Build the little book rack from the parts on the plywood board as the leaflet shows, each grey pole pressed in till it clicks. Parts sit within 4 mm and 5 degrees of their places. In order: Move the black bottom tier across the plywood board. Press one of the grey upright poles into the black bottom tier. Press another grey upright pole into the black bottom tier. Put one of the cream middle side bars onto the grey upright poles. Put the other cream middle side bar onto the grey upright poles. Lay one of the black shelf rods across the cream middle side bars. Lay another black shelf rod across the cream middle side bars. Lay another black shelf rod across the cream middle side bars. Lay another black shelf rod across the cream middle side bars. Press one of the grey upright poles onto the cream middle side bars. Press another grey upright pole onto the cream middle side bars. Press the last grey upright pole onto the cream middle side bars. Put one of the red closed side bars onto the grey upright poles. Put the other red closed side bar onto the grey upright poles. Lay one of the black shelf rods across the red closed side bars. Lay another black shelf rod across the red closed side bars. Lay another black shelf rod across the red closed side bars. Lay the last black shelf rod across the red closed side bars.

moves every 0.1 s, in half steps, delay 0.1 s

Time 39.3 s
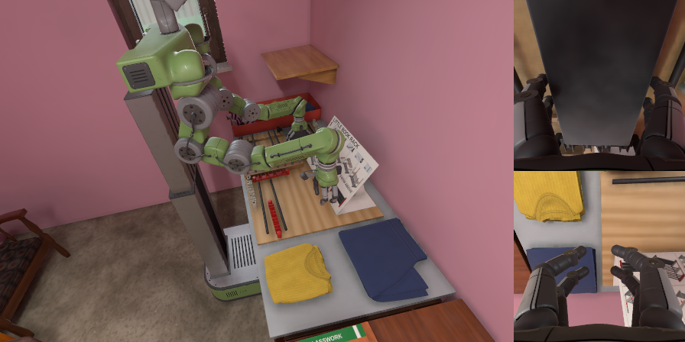C541 R540675410500600500483500598035t518474646i518525647m482526647r482475647e465629423 L535726575500600500599500517126t518578644i518421644m482421644r482578644e467646543

Lt500471507i500550508m500550508r500450507
L498498499
L500486500i500549507m500549507
L500472500r500452507
L500460500m500548507
L496460499
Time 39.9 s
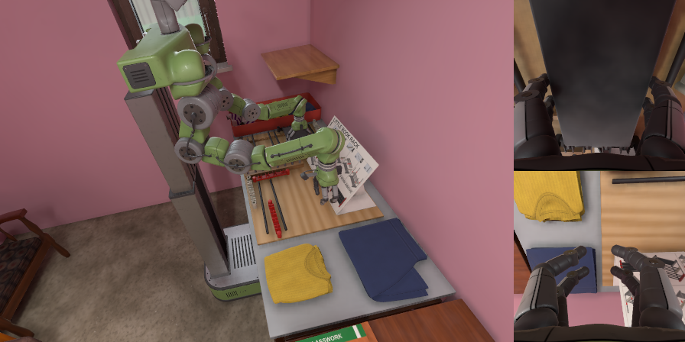C541 R540675410500600500483500598035t518474646i518525647m482526647r482475647e465629423 L536724576500600500599500517126t518577645i518423645m482423644r482576645e467646543

L496472499
L498488499
hold
hold
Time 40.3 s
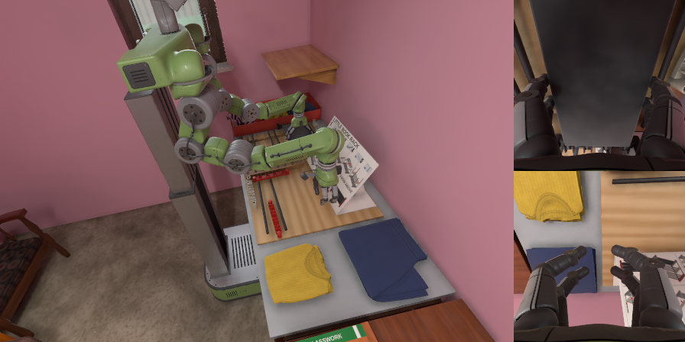C541 R540675410500600500483500598035t518474646i518525647m482526647r482475647e465629423 L535719575500600500599500517126t518577645i518423645m482423644r482576645e466646542

hold
Le499506498
hold
hold
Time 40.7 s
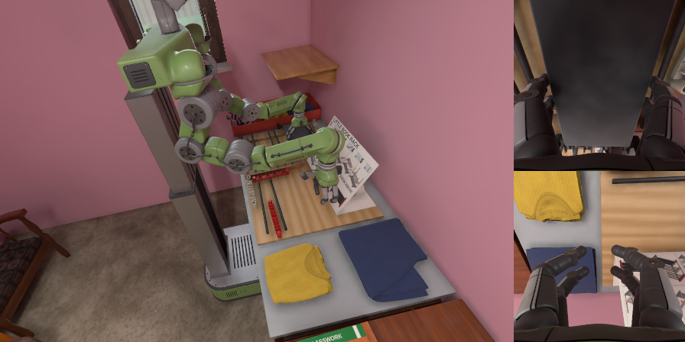C541 R540675410500600500483500598035t518474646i518525647m482526647r482475647e465629423 L536719576500600500599500517126t518577645i518423645m482423644r482576645e466646543

L482478499499500502500
L461464497499500504500
L434456492500500506500i500548507r500451506
L415454486499500510500e444518478
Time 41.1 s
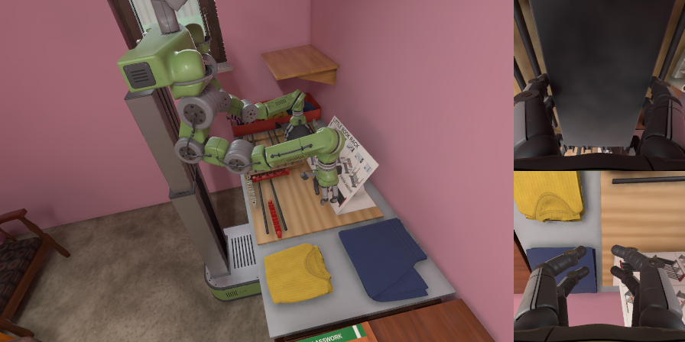C541 R540675410500600500483500598035t518474646i518525647m482526647r482475647e465629423 L532716576499600500599501517126t518577645i518423645m482423644r482576645e463647542

L410444479e441516475
L418432475
L440416471501500498500
L466406465502500494500
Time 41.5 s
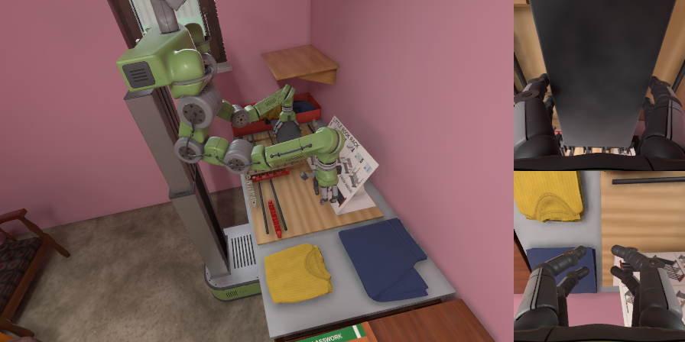C541 R540675410500600500483500598035t518474646i518525647m482526647r482475647e465629423 L515704572495600499598505517126t518577645i518423645m482423644r482576645e450650536

L489400457503500490500
L503404447503500488500
L513414433503500490500
L515426419502500492500
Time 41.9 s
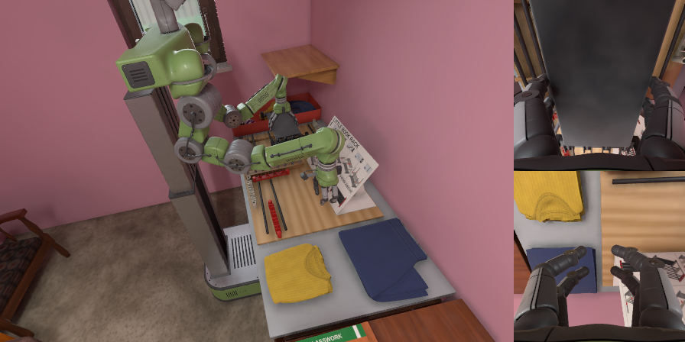C541 R540675410500600500483500598035t518474646i518525647m482526647r482475647e465629423 L511685563502600502598497517126t518576645i518423645m482423644r482576645e443646531

L514446406
L512464397499500502500
L512480391498500506500
L513490389498500506500t500472506r500450506
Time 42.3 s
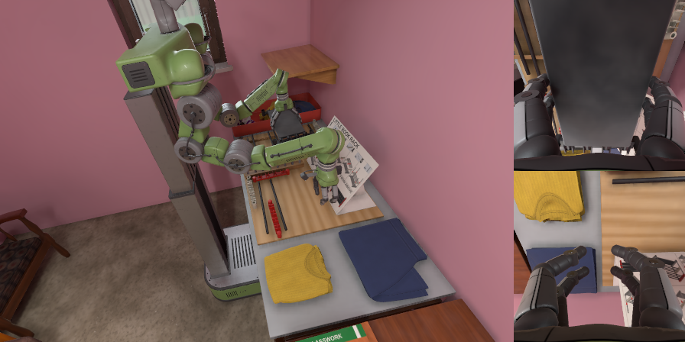C541 R540675410500600500483500598035t518474646i518525647m482526647r482475647e465629423 L515674545506600503598494518126t518577645i518423645m482423644r482576645e443642527

L511498389498500506500
L510504391498500506500
L511510393
L512512391497500503500
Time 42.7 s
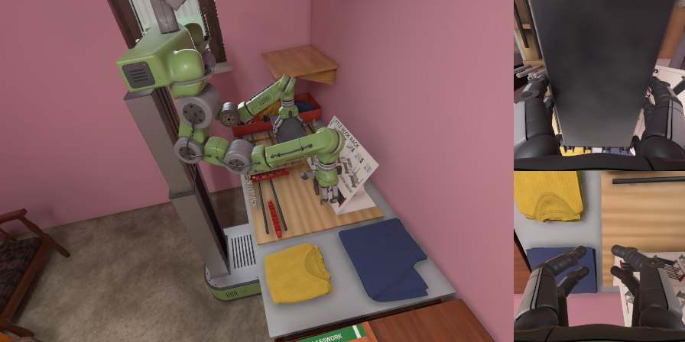C541 R540675410500600500483500598035t518474646i518525647m482526647r482475647e465629423 L517673525502600503598498518126t518576645i518423645m482423644r482576645e445639523

L511516393
L511518393499500502500
L513522394499500502500
L513524396
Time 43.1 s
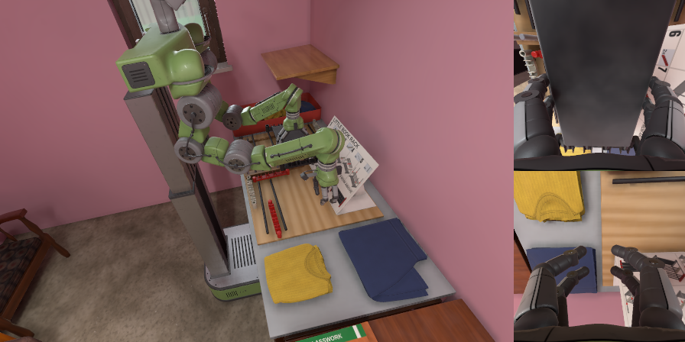C541 R540675410500600500483500598035t518474646i518525647m482526647r482475647e465629423 L521677500499600502598501518126t518576645i518423645m482423644r482576645e451641517

L513528396
L510532397498500501500
L510536399
L511542403500500500500
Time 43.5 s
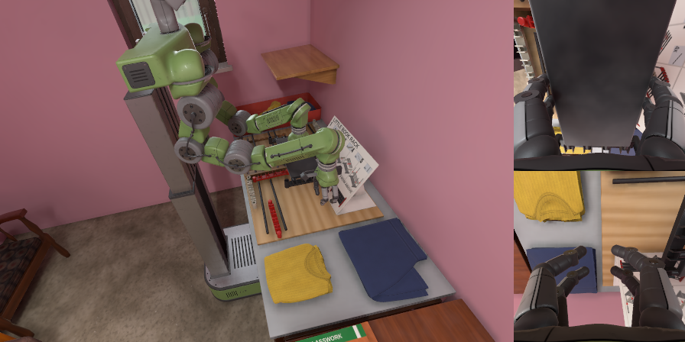C541 R540675410500600500483500598035t518474646i518525647m482526647r482475647e465629423 L524684478497600502598502518126t518576645i518423645m482423644r482576645e459645508

L509554409
L504564418499500498500
L500578434
L495588451
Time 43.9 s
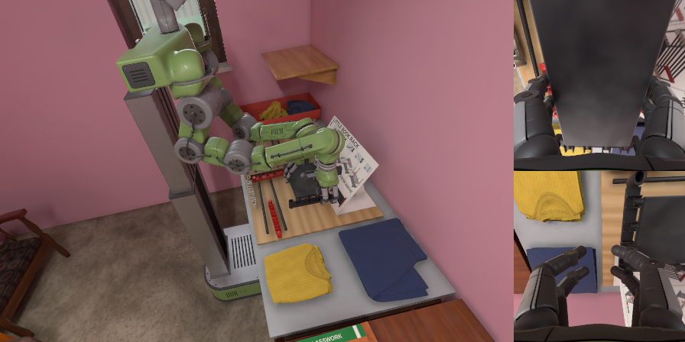C541 R540675409500600500483500598035t518474646i518525647m482526647r482475647e465629423 L526695459497600503598503519126t518576645i518423645m482423644r482576645e464646499

L494590471
L495582488
L497566497499498496500
L496548501t500473506i500547507r500449506
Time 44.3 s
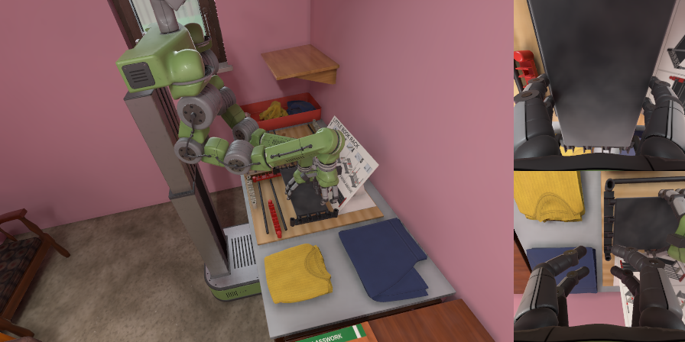C541 R540675409500600500483500598035t518474646i518525647m482526647r482475647e465629423 L525714451497600503598503518126t518576645i518423645m482423644r482576645e465647495

L498524501499500498500
hold
hold
hold
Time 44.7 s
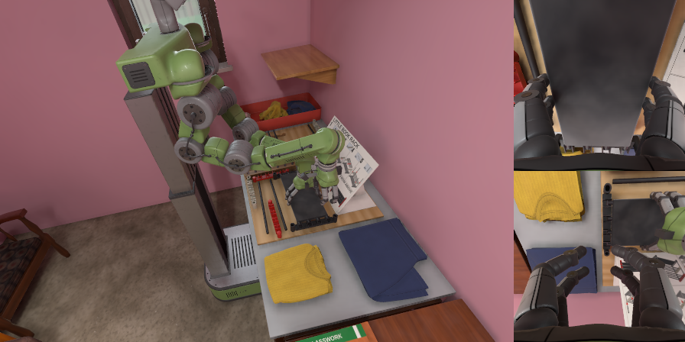C541 R540675410500600500483500598035t518474646i518525647m482526647r482475647e465629423 L525720451498600503598501519126t518576645i518423645m482423644r482576645e465647495

Le502478501
hold
L499498504
Le502478501
hold
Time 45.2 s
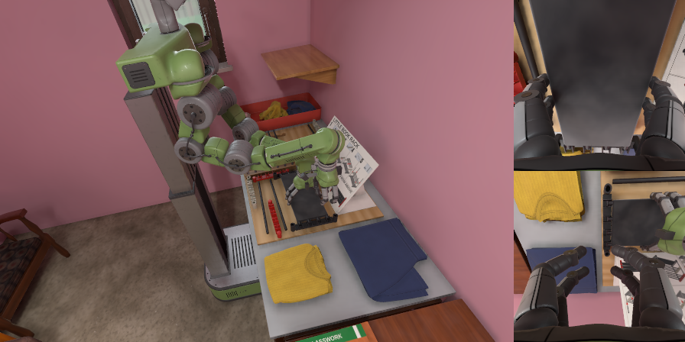C541 R540675409500600500483500598035t518474646i518525647m482526647r482475647e465629423 L525721451498600503598501519126t518576645i518423645m482423644r482576645e465648495

hold
L499504504
L499512504
L499516504
L499516502
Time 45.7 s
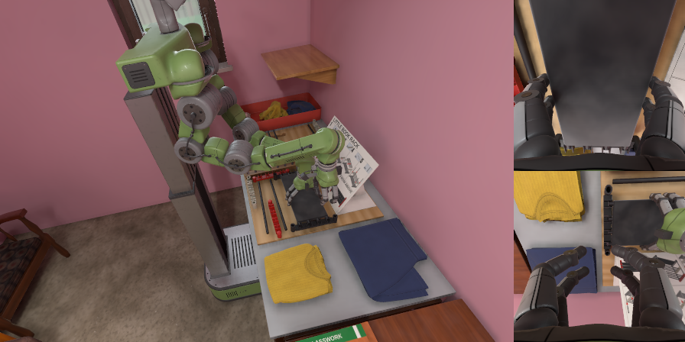C541 R540675410500600500483500598035t518474646i518525647m482526647r482475647e465629423 L526723452498600503598501519126t518576645i518423645m482423644r482576645e465648495

L499516502
L498514501
Lr500448506
L495502503500498500500
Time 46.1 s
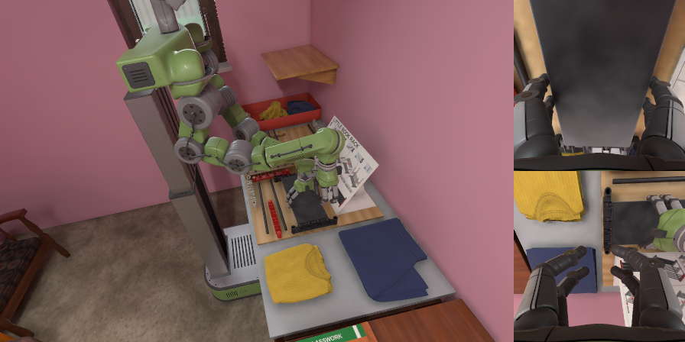C541 R540675409500600500483500598035t518474646i518525647m482526647r482475647e465629423 L526726452499600503598501519126t518576644i518423645m482423644r482576645e466647495

hold
hold
L498496501500500500500
hold
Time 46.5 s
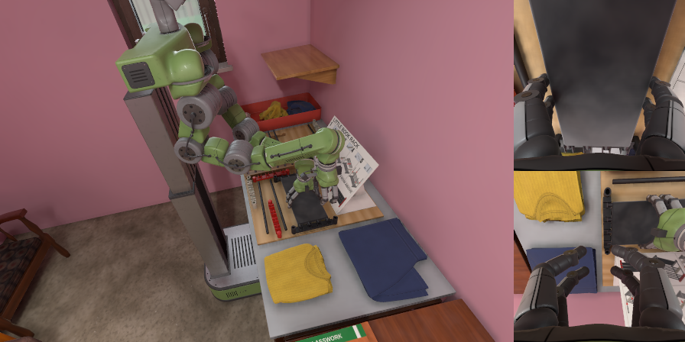C541 R540675410500600500483500598035t518474646i518525647m482526647r482475647e465629423 L526726452499600503598500520126t518576644i518423645m482423644r482576645e465647495

hold
hold
L499500502t500477506i500539508m500541508r500455507
Lt500491503i500516505m500517505r500482505
Lt500501500i500499500m500499500r500501500
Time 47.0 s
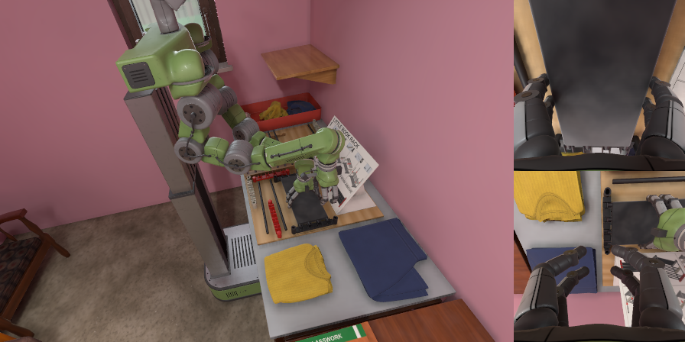C541 R540675410500600500483500598035t518474646i518525647m482526647r482475647e465629423 L526726452499600502598500520126t518577644i518423644m482423644r482576645e465647495

L498498501t500501500
Lt500501500i500499499m500499499r500501499
Lt500501500i500499499m500499499r500500499
Lt500504498i500497497m500497497r500503497
L498498501t500511492i500489492m500489492r500511492
Li500489492m500489492r500513491
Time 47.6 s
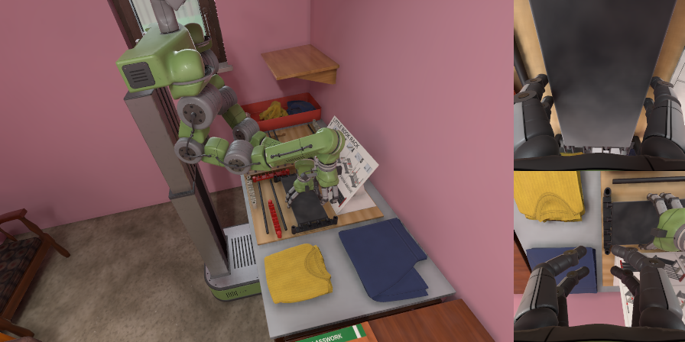C541 R540675410500600500483500598035t518474646i518525647m482526647r482475647e465629423 L526726452499600503598500520126t518581643i518419643m482419642r482580642e465647495

Lt500506495i500493495m500493495r500508495
Lt500501500i500499500m500499500r500501500
Lt500499501
hold
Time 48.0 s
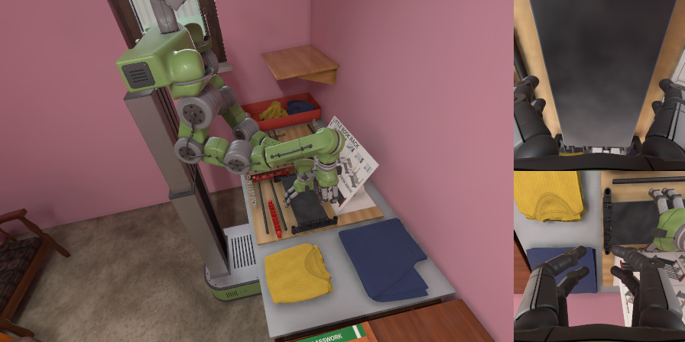C541 R540675410500600500483500598035t518474646i518525647m482526647r482475647e465629423 L526726452499600503598500520126t518590636i518410636m482410635r482591635e465647495

L498488501
L498476501
L498462501499500502500
L498452501
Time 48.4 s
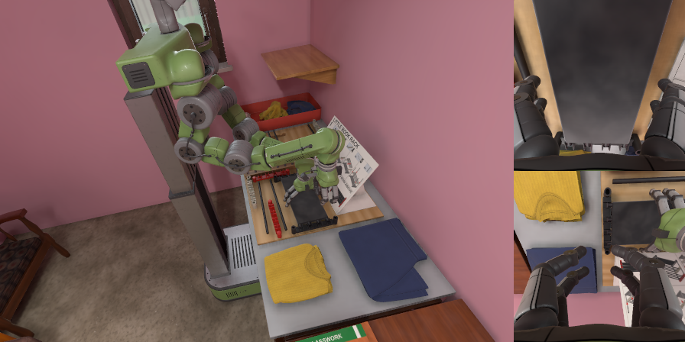C541 R540675409500600500483500598035t518474646i518525647m482526647r482475647e465629423 L526724452499600503598500519126t518589637i518411637m482411637r482589637e465648495

L498450501
L497460503
L498474501
hold
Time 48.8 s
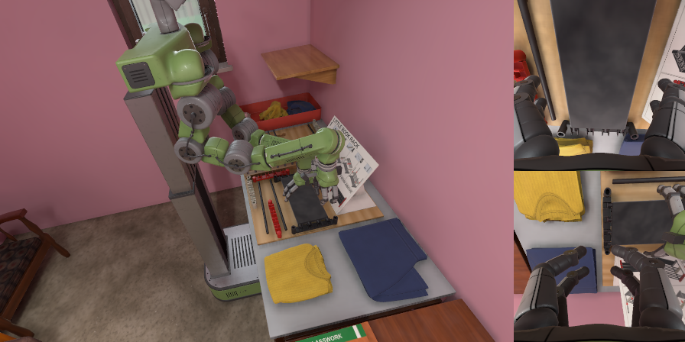C541 R540675410500600500483500598035t518474646i518525647m482526647r482475647e465629423 L526715452499600502598501520126t518589637i518411637m482411637r482589637e464648496

L498498501
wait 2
Lt500498501i500501501m500502501r500499501
Lt500494504i500506504m500506504r500494504
Lt500489507i500511507m500511507r500489507
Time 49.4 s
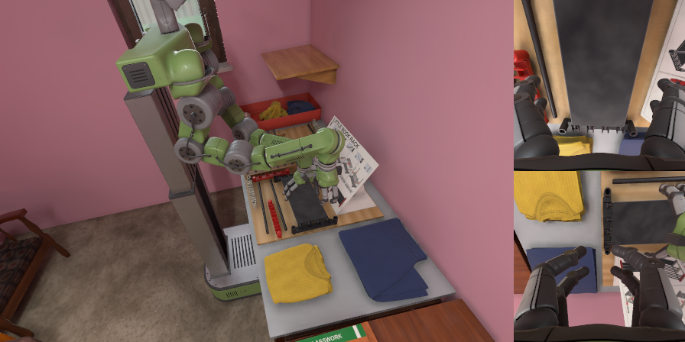C541 R540675410500600500483500598035t518474646i518525647m482526647r482475647e465629423 L526714452498600502598501520126t518588638i518412638m482412637r482588638e464648496

Lt500488508i500513508m500513508r500487508
Lt500491505i500510506m500510506r500490506
Lt500495503
hold
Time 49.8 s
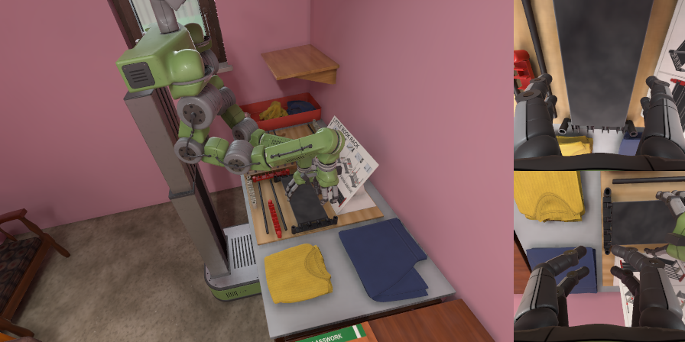C541 R540675410500600500483500598035t518474646i518525647m482526647r482475647e465629423 L526714452498600502598501520126t518575646i518424646m482424645r482575646e464648496

hold
Rt500501500i500498500m500498500r500502500 L494484521500494500500t500498500i500502500m500503500r500497500
R496498505t500505500i500495500m500495500r500505500 L490468543500488500500t500493500i500507500m500508500r500492500
R495502526i500495500m500495500 L485456568500480500500t500489500i500512500m500513500r500488500
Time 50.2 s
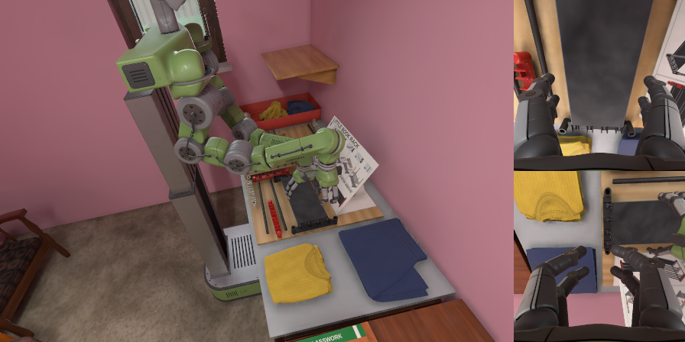C541 R540675409500600500483500598035t518475646i518525647m482525647r482475647e465629423 L525713453498600503598501521126t518573647i518426647m482427646r482573646e464648497

R494506550501500498500t500505500i500496500m500496500 L479452588500476500500t500489500i500511500m500512500r500488500
R494512579501500496500t500511496i500483494m500483494r500517494 L476452601500472500500t500492500i500511500m500512500r500488500
R493512600502500494500t500501500i500499500m500499500r500501500 L475454605500470500500t500494500i500511500m500512500r500488500
R492514610502500494500 L475454609500468500500t500495500i500511500m500512500r500488500
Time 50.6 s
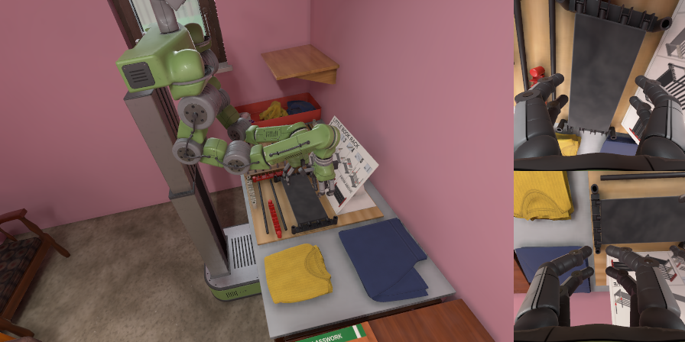C541 R539677421502600500483500598013t518485645i518513644m482513644r482487644e463631425 L521702472499600501592501539101t518559647i518442647m482443647r482557647e456653506

R491516612502500494500 L475456609500468500500t500494500i500511500m500512500r500488500
R493518614m500503501 L475462609502468501500t500493499i500511500m500512500r500488500
R493516614502500494500 L475470609502468501500t500492499i500511500m500512500r500488500
R493516614502498494500 L477476612502468501500t500491500i500511500m500512500r500488500
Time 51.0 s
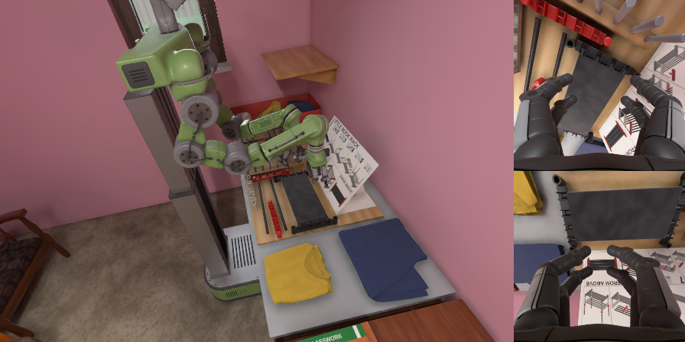C541 R538681445505600500483500598023t518481646i518519647m482519647r482481647e461636429 L516694495499600500581500559080t518551647i518455647m482458646r482542647e448655516

R491516614502498494500e507510525 L474482613501466502500t500491500i500512500m500512500r500488500
R493516614504500495500e513506529 L474490615502466501500t500491500i500512500m500511500r500489500
R493516614504500495500 L473496617502466501500t500490500i500511500m500505500r500495500
R491518614504500495500 L474506615500466500500t500488500i500506500m500504500r500496500
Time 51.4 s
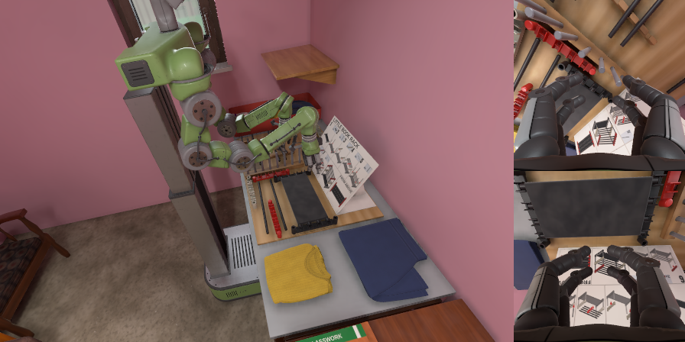C541 R537684466508600501482501598023t518481646i518519647m482519647r482481647e463638435 L512690515499600500567501574058t518541647i518467647m482470647r482530647e440654522

R493516614502500494500 L474510615500466500500t500488500i500504500
R493516612502500494500 L474516613502466501500t500498500i500506499m500506499r500494499
R493516612504500495500 L475518611502468499500t500490498i500518495m500518495r500482495
R493516612504498495500 L478522600502472499500t500499500i500501500m500501500r500499500
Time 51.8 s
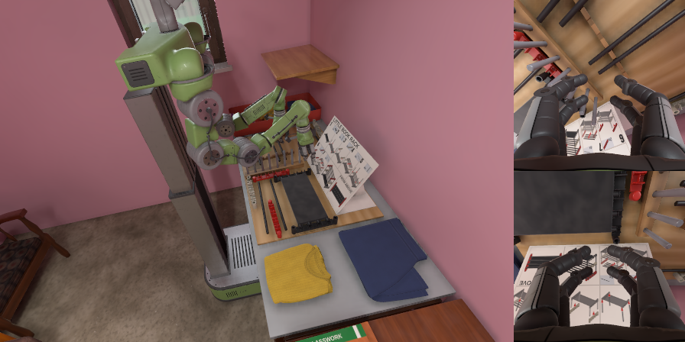C541 R535688493512599501482501598023t518481646i518519647m482519647r482481647e467640444 L506693541499600499544501590037t518530647i518476646m482476646r482524646e435655525

R494514609504498495500 L480524586502474499500t500488497i500511496m500511496r500489496
R495512600504500495500 L485526562502480501500t500501501i500491502m500491502r500509502
R494512588504500495500 L489526538502488501500
R496508567 L495516517
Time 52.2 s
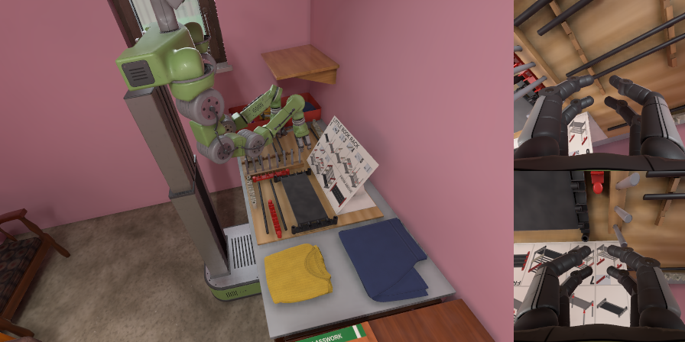C541 R534692515515599502482501598023t518481646i518519647m482519647r482481647e472638456 L502699558500600499529501596025t518523646i518482645m482481645r482519645e435657527

R497506547 Lm500496501
R500502523502500499500
hold
hold
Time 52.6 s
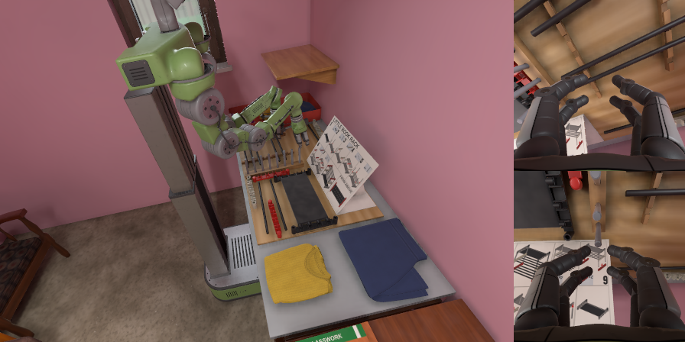C541 R533693524517599503482500598023t518481646i518519647m482519647r482481647e474637463 L502700559500600500528500596034t518526647i518475646m482475646r482525646e435657528

hold
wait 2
L499500496
R499498496
hold
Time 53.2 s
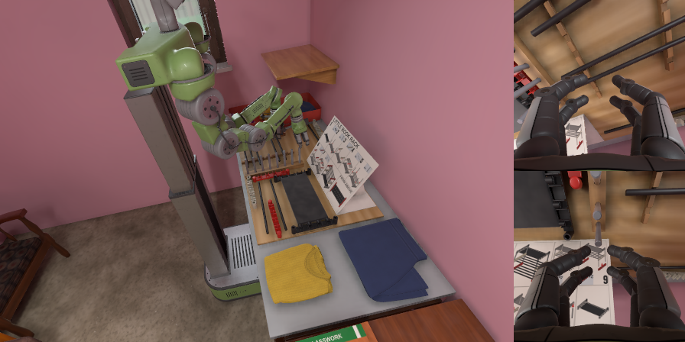C541 R534693524517599503482500598023t518481646i518519647m482519647r482481647e474637463 L502700559500600500528500596034t518526647i518475646m482475646r482525646e435658527

hold
hold
R499520498
R499544498499500498500 L499498498
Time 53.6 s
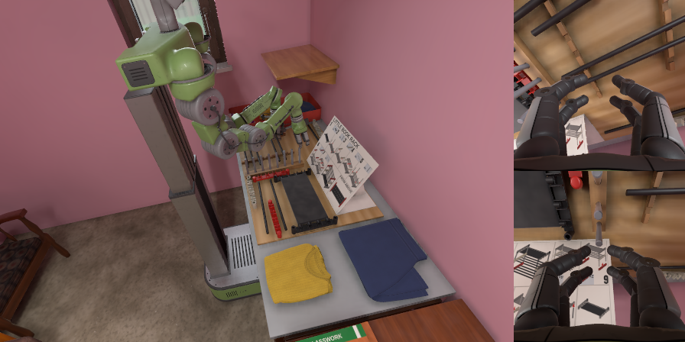C541 R534693524517599503482500598023t518481646i518519647m482519647r482481647e474637462 L502700559500600500528500596034t518526647i518475646m482475646r482525646e435658527

R497566495
R499576498
R499580498
R499572498
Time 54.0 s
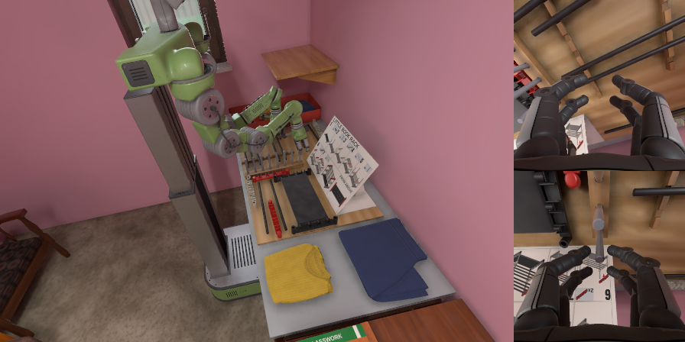C541 R534706523517598502482501598023t518481646i518519647m482519647r482481647e474640463 L502700559500600500528500596034t518526647i518475646m482475646r482525646e435658527

R497558495
R499538498
R498518499
R499506498
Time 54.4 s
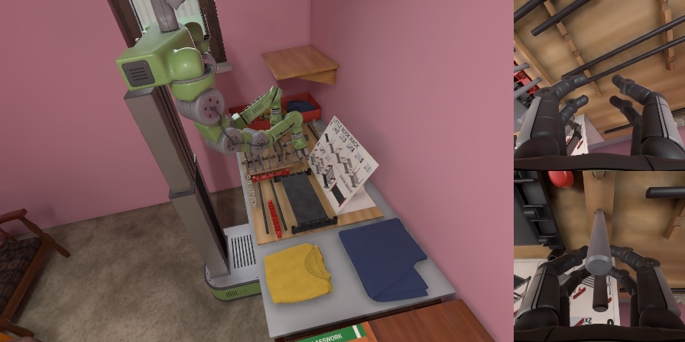C541 R534718523517598502482501598023t518481646i518519647m482519647r482481647e474642464 L502700559500600500528500596034t518526647i518475646m482475646r482525646e435658527

hold
hold
Rt500502500i500497500m500497500r500503500
Rt500504500i500495500m500495500r500505500
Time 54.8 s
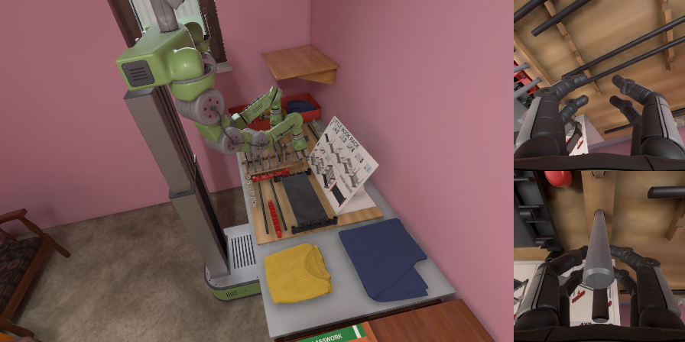C541 R534719523518598502482501598023t518481646i518519647m482519647r482481647e474642463 L502700559500600500528500596034t518526647i518475646m482475646r482525646e435658527

Rt500504500i500495500m500495500r500505500
Rt500504500i500495500m500495500r500505500
Rt500504500i500495500m500495500r500505500
Rt500504500i500495500m500495500r500505500
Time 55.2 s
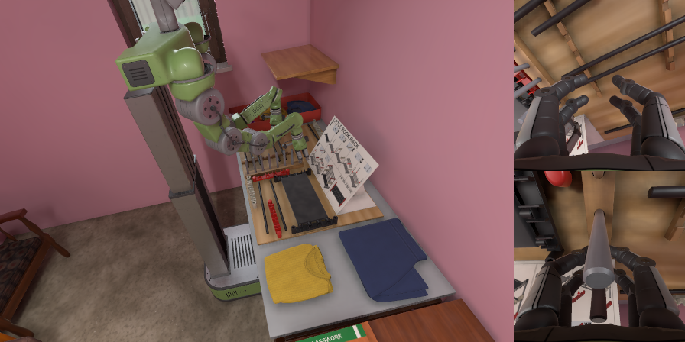C541 R534719523518598503482501598012t518486646i518514647m482514647r482487647e474642463 L502700559500600500528500596034t518526647i518475646m482475646r482525646e435658527

Rt500504500i500494500m500495500r500506500
Rt500499500i500499500m500495500r500506500
Ri500500499m500494500r500506500
Rt500505498i500492497m500496498r500504498
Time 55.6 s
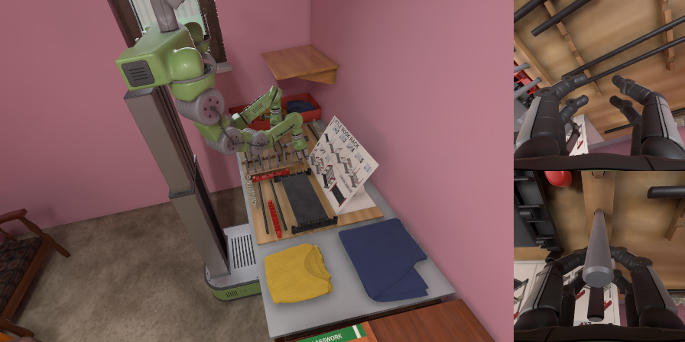C541 R534719523518598503482501598009t518487647i518512648m482509647r482492647e474642463 L502700559500600500528500596034t518526647i518475646m482475646r482525646e435658527

Rt500511496i500485494m500489494r500511494
Rt500515494i500478490m500483490r500517490
R499494498t500515494i500478489m500482490r500518490
R499476498t500514494m500483491
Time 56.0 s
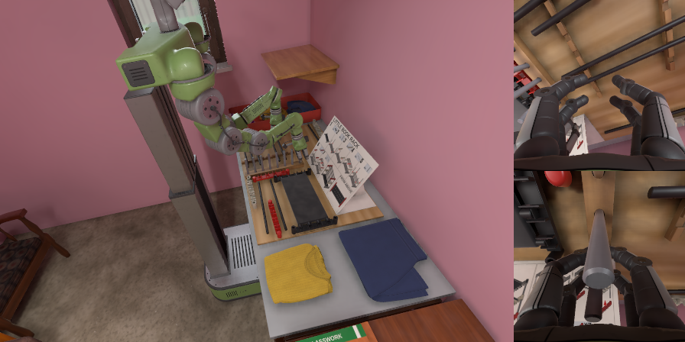C541 R534719523518598503482501598006t518488646i518511647m482506646r482495646e474642463 L502700559500600500528500596034t518526647i518475646m482475646r482525646e435658527

R499452496
R501430496
R500420492
R506424471
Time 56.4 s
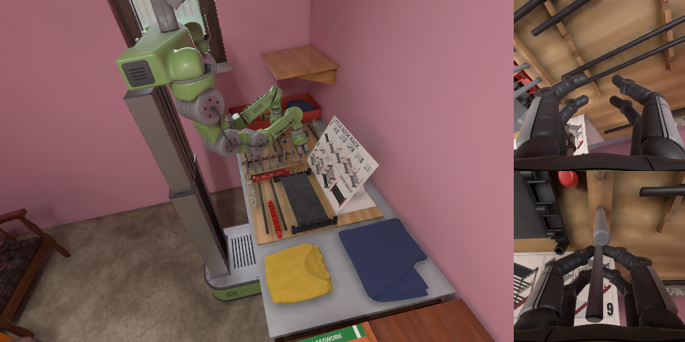C541 R534709523518598503482500598006t518489646i518511647m482506646r482495646e473641462 L502700559500600500528500596034t518526647i518475646m482475646r482525646e435658527

R513438446
R519458418
R523474403
R526488393
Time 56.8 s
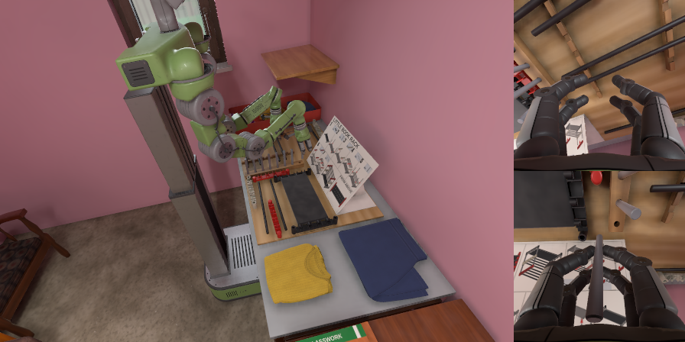C541 R537698513518598503482500598006t518489646i518511647m482506646r482495646e472641456 L502700559500600500528500596034t518526647i518475646m482475646r482525646e435658527

R527494391
R527502391
R526506393
R525508395e489504459
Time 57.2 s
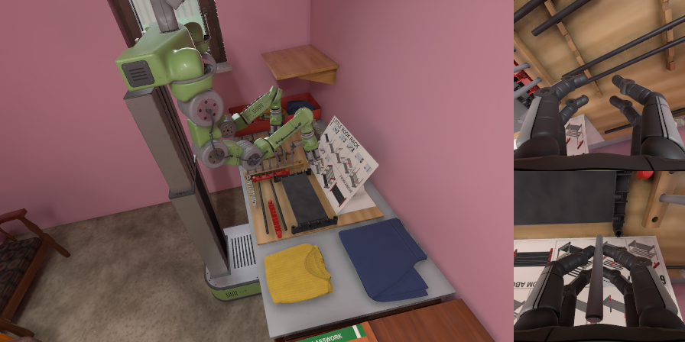C541 R543697489518598503482500598006t518489646i518511647m482506646r482495646e469644445 L502700559500600500528500596034t518526647i518475646m482475646r482525646e435658527

R526508393498500499500e491502464
R526508393e493502467
R524508394e496502470
R525506395
